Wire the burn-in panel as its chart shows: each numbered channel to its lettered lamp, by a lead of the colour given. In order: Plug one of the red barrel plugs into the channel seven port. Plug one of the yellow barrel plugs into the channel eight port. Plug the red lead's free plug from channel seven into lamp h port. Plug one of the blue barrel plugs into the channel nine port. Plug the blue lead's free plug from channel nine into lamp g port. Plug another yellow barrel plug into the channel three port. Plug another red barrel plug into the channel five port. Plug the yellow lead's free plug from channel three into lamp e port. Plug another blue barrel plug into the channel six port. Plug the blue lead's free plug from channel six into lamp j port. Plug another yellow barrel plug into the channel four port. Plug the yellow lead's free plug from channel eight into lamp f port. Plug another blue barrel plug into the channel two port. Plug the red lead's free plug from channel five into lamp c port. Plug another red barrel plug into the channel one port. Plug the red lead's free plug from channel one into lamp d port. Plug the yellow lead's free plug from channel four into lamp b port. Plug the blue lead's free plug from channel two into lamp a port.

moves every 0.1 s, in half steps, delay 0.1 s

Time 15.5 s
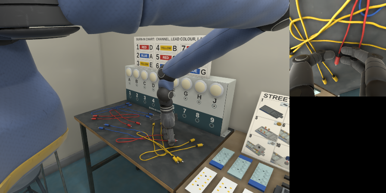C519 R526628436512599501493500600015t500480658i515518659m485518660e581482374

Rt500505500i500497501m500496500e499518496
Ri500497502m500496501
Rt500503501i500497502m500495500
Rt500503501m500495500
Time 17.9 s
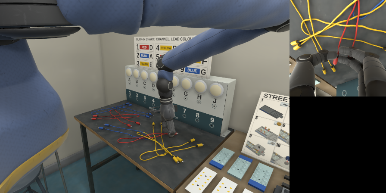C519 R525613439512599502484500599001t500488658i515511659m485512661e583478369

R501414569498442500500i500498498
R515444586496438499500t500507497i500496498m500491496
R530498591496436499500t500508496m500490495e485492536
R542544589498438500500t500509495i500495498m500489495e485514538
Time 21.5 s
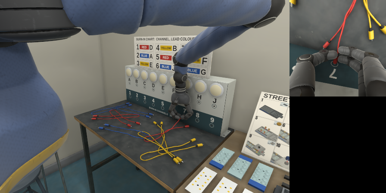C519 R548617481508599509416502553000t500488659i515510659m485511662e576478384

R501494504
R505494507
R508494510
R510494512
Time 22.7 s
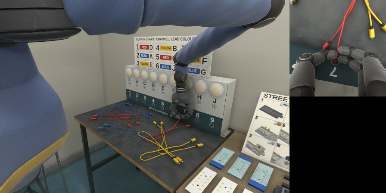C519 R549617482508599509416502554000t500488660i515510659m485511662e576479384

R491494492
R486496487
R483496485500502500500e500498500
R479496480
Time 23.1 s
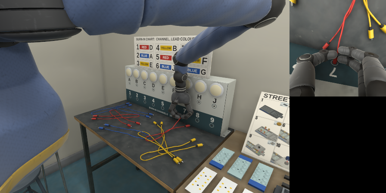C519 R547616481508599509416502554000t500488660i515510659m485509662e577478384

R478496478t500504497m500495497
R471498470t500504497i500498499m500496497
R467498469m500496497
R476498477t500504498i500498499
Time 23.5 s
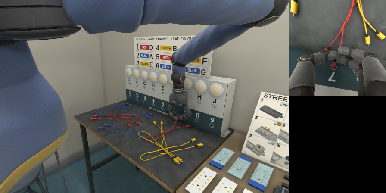C519 R543616476508599509416502554000t500492657i515509659m485505659e578478381

R489496492m500497499
Rt500503499i500498500m500496499
Rt500503498i500498499
Rm500497498
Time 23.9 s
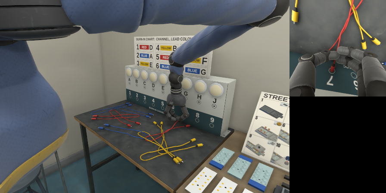C519 R541616474508599509416502554000t500493657i515507658m485505659e578478381

R505494497500506500500t500496501i500505501m500505500
R509492498500512500500t500482503i500518502m500517501
R513492498502514500500t500477503i500523502m500522501
R513492498502514500500t500476501i500520501m500525501
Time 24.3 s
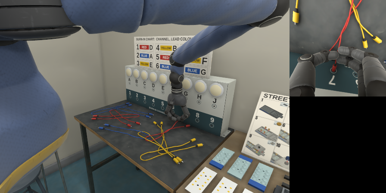C519 R543616474509599509420501560018t500479659i515521660m485518660e578478380

R513490496502514500500t500485500i500513500
R511490498500514502500i500507500
R511490498500514502500e500496498
R511492498502514500500e500496498
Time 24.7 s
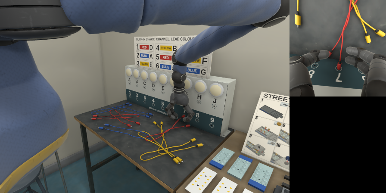C519 R545614474508599508426500567047t500464659i515534660m485534660e579478378

R506492499e503504494
hold
hold
hold
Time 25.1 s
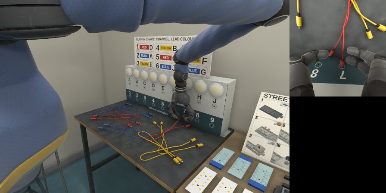C519 R547614474509599509429500571048t500464659i515534660m485534660e580478378

hold
hold
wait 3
R498532500
R498564500498502500500
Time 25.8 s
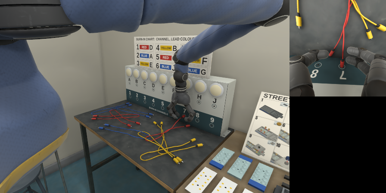C519 R547616474509599509429500571048t500464659i515534660m485534660e579479378

R500566498
R500544500
R503522494502508500500
R506508489502514500500
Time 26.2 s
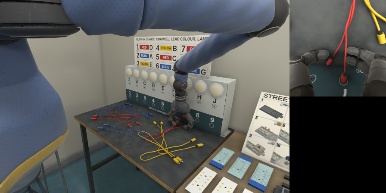C519 R548628473508599508431500573048t500464659i515534660m485534660e578486381

R506500491502510498500
R501500494500504498500
hold
Rt500504500i500495501m500496500
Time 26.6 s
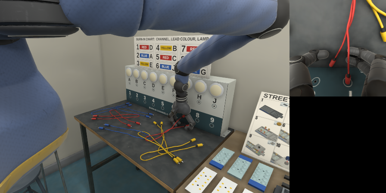C519 R548628473509599508435500576048t500464659i515535659m485534660e579486380

Rt500512500i500488501m500488500
Rm500488500
Rt500512500i500488501m500488500
Rt500500499i500500499m500500499
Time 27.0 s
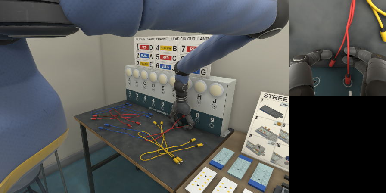C519 R548628473509599508435500576022t500477659i515523660m485521660e579486380

Rt500503497i500498498m500498498
Rt500507495i500494497m500494496
Rt500511495i500491497m500491496
Ri500492498m500492498
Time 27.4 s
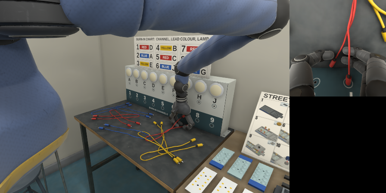C519 R549628472509599508435500576013t500483655i515519657m485517657e579486380

Rt500506499i500494499m500494499
Rt500494504i500503503m500504503
R498502500t500496504i500502503m500502503
R498508500t500497503i500501502
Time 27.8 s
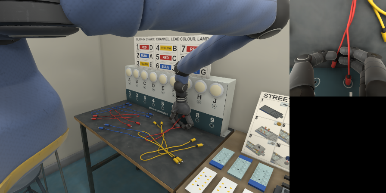C519 R549628472509599508435500576011t500483657i515516658m485516658e579486380

R498508498t500497502i500503502m500503502
Ri500504503
Rt500504502i500499504m500496501
Ri500499503m500495500
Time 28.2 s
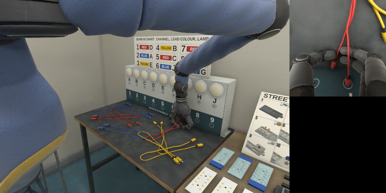C519 R548628473509599508435500576009t500484658i515515658m485516660e579487380

R498506498
Rt500504501i500497502m500495500
Rm500495500
Rt500503500m500495500
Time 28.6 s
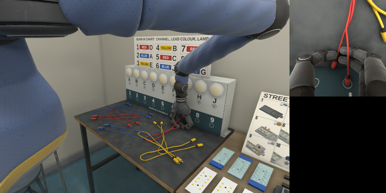C519 R548628473509599508435500576002t500488658i515514658m485511660e578487380

Rt500503500i500497502m500495500
Rt500503500m500495500
Rt500504501i500497502m500495500
Rt500504500m500495499
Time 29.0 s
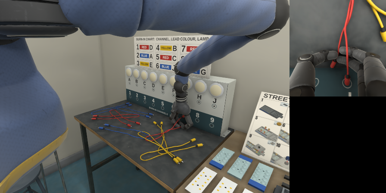C519 R548628473509599508435500576000t500489659i515513659m485507661e578487380

Rt500499500i500497501m500499499
Ri500496501m500500499
Rt500502499i500499501m500496498
Rt500507496i500497499m500493496
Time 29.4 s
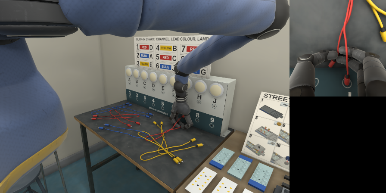C519 R548628473509599508435500576000t500489658i515511658m485506661e578487380

Rt500511493i500494497m500490494
Rt500512493i500492497m500489494
R499500494i500493498
R499490496
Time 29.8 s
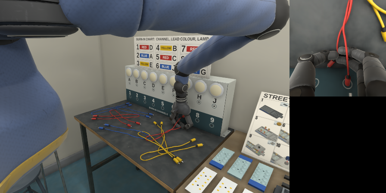C519 R549628473509599508435500576000t500491658i515509657m485506660e579487380

R499486496
Rt500509494m500490494
R496492497t500506497i500498500m500493497
Rt500503499i500501501m500495498
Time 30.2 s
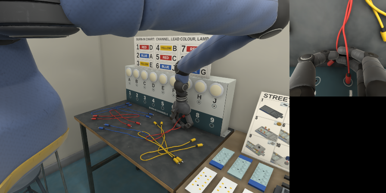C519 R548627472509599508435500576000t500491658i515509658m485506661e579486379

R498496500t500502499m500496498
R494496497t500503498m500495497
R483496481500498500500
R472496464500496500500t500504498i500499500m500494497
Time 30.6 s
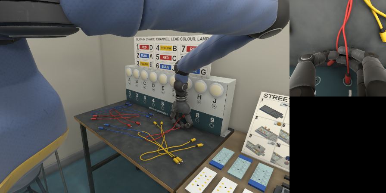C519 R547627471509599508434500576000t500491658i515510659m485506661e579486378

R465494457500494500500
R465494459500494500500t500505497i500498499
R465496459500496500500
R465496459500496500500
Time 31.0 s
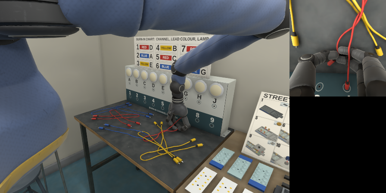C519 R539626461509599508431500573000t500491659i515510659m485506661e581486374

R465496459500494502500
R468496462
R480496476500498500500
hold
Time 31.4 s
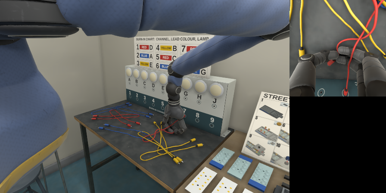C519 R535626455508599509430500571000t500491659i515510659m485506661e583487370

hold
hold
hold
hold
R494500499500488500500
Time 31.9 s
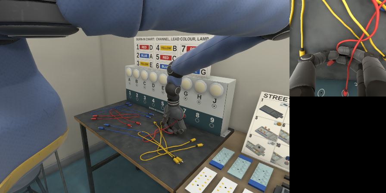C519 R535626455508599509429500571000t500491659i515510659m485506661e583487370

R490502500500476500500
R488504500500472500500
R488502500500474500500
R492500499500484500500t500497499i500505501m500502499
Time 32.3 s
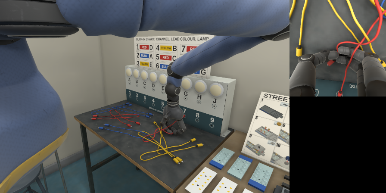C519 R533627455507599510419500558000t500491659i515510659m485506661e583488370

Rt500484502i500516502m500512499
Rt500474500i500520501m500527499
Rt500477501i500520501m500524500
Rt500486499i500513500m500519500
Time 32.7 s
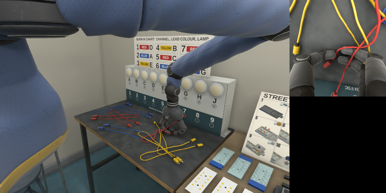C519 R533627455506599510416500555028t500473659i515525660m485521660e583488370

hold
Rm500504500
Rt500498504i500505506m500506506
R496488497t500494511i500509514m500509514
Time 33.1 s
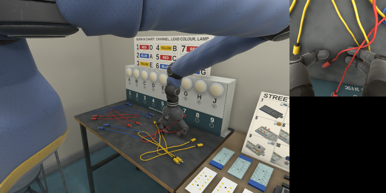C519 R533627455506599510416500555049t500463659i515535661m485535661e583488370

R496480497t500491514i500509515
R498480500t500493510i500510513m500505508
R498484502t500494505i500513508
R496486501t500499501i500513505
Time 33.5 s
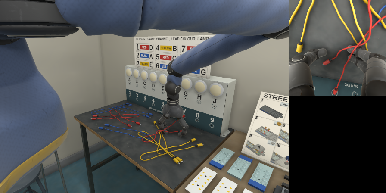C519 R533624455506599510416499555064t500455673i515538674m485544674e583486369

R496486499i500511503
R496484499t500503499i500506501
R496486497i500498498
R498488498t500500499i500495497
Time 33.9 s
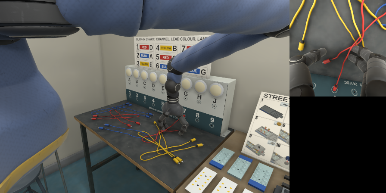C519 R532621455506599510416500555070t500455673i515550678m485545675e584485368

R498490500t500499500i500495497
R498492500
Ri500499499
hold
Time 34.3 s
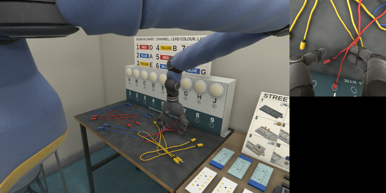C519 R532620455506599510416500555068t500454673i515544675m485545675e584485368

hold
R489498506
R481500515
R478498520
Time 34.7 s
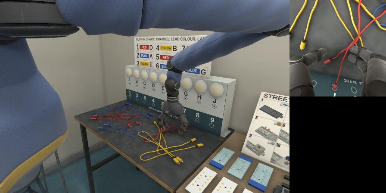C519 R531620456506599510416500555068t500454673i515544675m485544675e583485370

R478492518
R484478511
R491462502
R493440493
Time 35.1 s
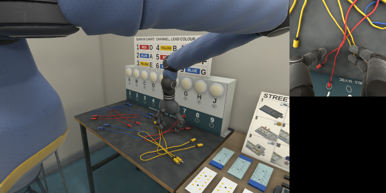C519 R528618460506599510416500555068t500454673i515544675m485544675e582484373

R490430488
R492450490
hold
R498496500
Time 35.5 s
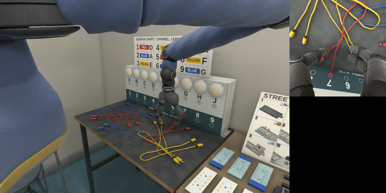C519 R527607458506599511416500555068t500454673i515544675m485544675e583480370

hold
Rt500503496i500496494m500495494
R506496499500504500500t500509490i500488485m500488485
R516496499500510500500t500512486m500488486
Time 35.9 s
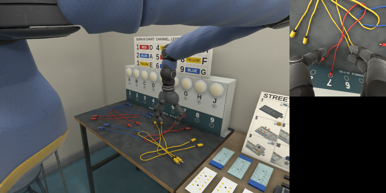C519 R527607458506599510416500555062t500456671i515541671m485541671e583480370

R523498498500512498500t500510490i500490492m500490492
R525498498500512498500i500492498m500493498
R525498498500512500500i500495500
R523496498500512500500t500502500i500496500
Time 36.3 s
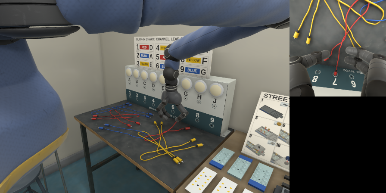C519 R533607458507599509422500563036t500468659i515527660m485527660e584480367

R523496498500512500500t500495503i500499500
R522496500500512498500t500502499i500497499m500497499
R522498500500512498500t500505499i500499500m500499500
R522500500500512500500t500505497i500498499m500498499
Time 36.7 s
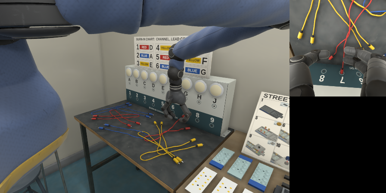C519 R538607458508599509428500569035t500468660i515525660m485525660e584480365

R529514509t500504499i500501500m500501500
R535528521t500501500
R538536527
R538534527
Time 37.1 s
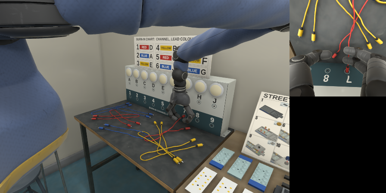C519 R545612461508599508431500572030t500472658i515525660m485526660e584483366

R532532526
R524528523
R512514512
R504502503
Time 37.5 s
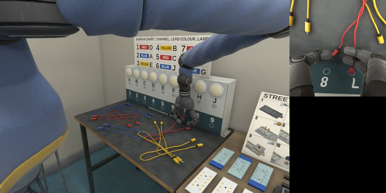C519 R552619467508599508430500572031t500472658i515526660m485526660e583486369

hold
hold
R496522499500506498500t500504500i500496500m500496500
R494546499500508498500t500502500i500499500m500499500
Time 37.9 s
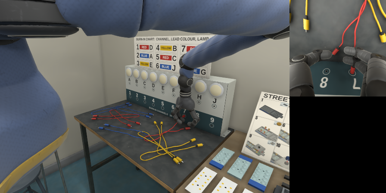C519 R552619467509599508431500572031t500472658i515526660m485526660e583487370

R496546499500506498500t500505498i500496499m500496499
R498534498t500504500i500495500m500496500
R498524498
R498514498t500502501m500497501
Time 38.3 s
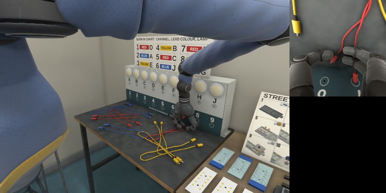C519 R552628467510599509433500575021t500478658i515521659m485522659e582492371

R499510496498500500500t500499500i500500501m500501501
Rt500502498i500498500m500498499
Rt500506497i500495499m500495498
Rt500510495i500491498m500491497
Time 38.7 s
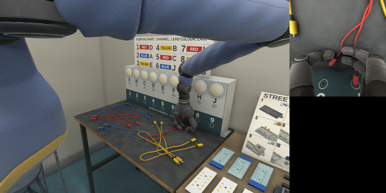C519 R551628467509599509433499575018t500479657i515519658m485521659e582492371

Rt500509496
Rt500506497i500493499m500493498
Rt500504499i500494500m500494499
Rt500504500i500495500
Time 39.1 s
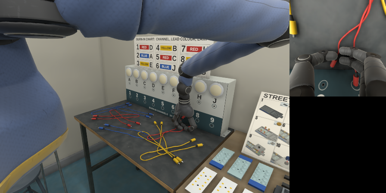C519 R551629467509599509433499575001t500489653i515511656m485514656e582492371

Rt500504500i500495500m500495499
R501502496t500504500i500495500m500494499
R501496496t500504499i500494499m500494499
R501488496t500505499i500494499m500494499
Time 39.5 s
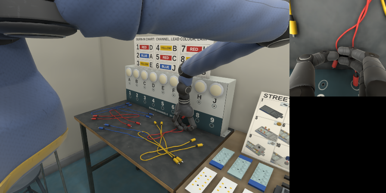C519 R551629467509599509433499575000t500492654i515509657m485511657e582492371

R499478496t500506498i500493498m500493499
R498468498m500493498
R498464500t500505498i500493498
R498466502t500505498i500493498m500497500
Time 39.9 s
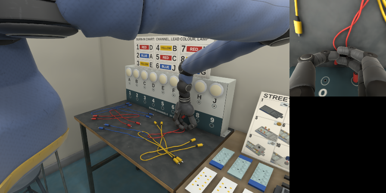C519 R552624467509599509433500574000t500493656i515507658m485505656e583490369

R498478502t500506497i500493497m500497499
Rt500507496i500492496m500496499
Ri500493497
Rt500504498i500495498m500499500
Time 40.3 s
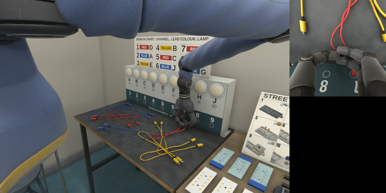C519 R552621467509599508433500575000t500493656i515506659m485505657e583489369

R496496497t500503499i500496498
R497492493t500500499i500499499m500502501
R496486487t500492501i500508500m500510502
R497480481t500483502i500517501m500514502
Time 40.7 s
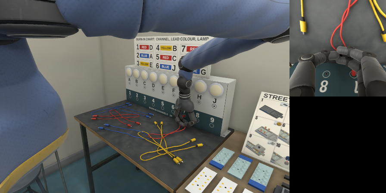C519 R552621466509599508433500575000t500492657i515506659m485506658e583488368

R498478479t500481502i500519501m500518501
R497480481t500487501i500513501m500513501
R497480481
R497480481
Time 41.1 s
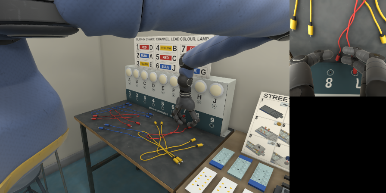C519 R552617462510599509433500575028t500474659i515525660m485524660e585487364

R497480481m500501500
R498484487
R497490493
R496496497
